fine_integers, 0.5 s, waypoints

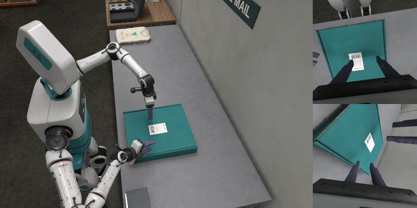R 465 -167 145, 67 47 -58, 47 33 82, 39. L 497 54 180, 1 0 -100, 1 100 0, 90. Base. Camera 366 -763 1181, 14 65 -75, 98 -20 1
46467,-16658,14489,11360,21863,11329,3946,49712,5439,18036,125,31275,-41,8952,0,0,0

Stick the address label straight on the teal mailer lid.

46442,-16894,14972,11198,22002,11394,7946,49662,6159,18536,145,31294,23,8951,-6,-1,0
